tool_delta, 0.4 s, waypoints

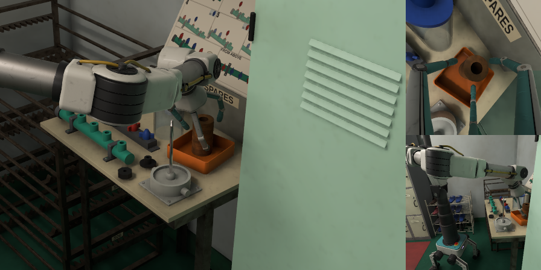R 44 879 1526, 26 86 45, 90 -5 -43, 89, tips 0 -51 199, 44 25 199, -44 25 199. Base. Camera 951, 2 50 86, 100 -5 0

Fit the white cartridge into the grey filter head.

R545498434498502503501t500500500i500500500m500500500 B500500500
